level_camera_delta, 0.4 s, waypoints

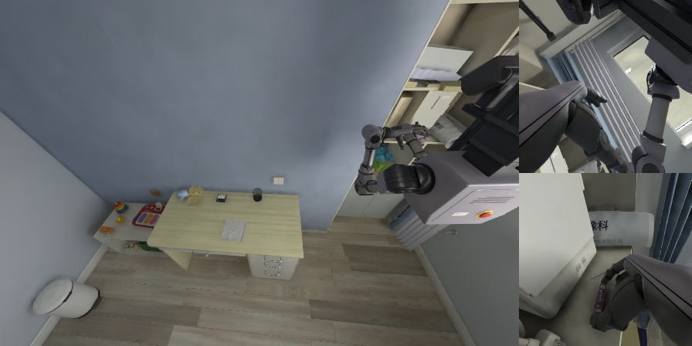R 1203 833 1177, 0 73 68, 100 6 -7, 36, tips 15 11 124, 23 80 125, 5 44 74, -11 40 66, -27 38 60. L 799 557 756, 82 54 -18, -53 84 13, 96, tips 15 12 123, 26 -104 125, 5 -107 125, -16 -107 122, -39 -101 104. Base. Camera 2035, -2 71 70, 100 3 0

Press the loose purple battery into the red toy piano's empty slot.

R500500500500500500493t500502500i500495500m500500501r500500501l500500501 L500500500t500500500i500498500r500499500l500498500 B500500500
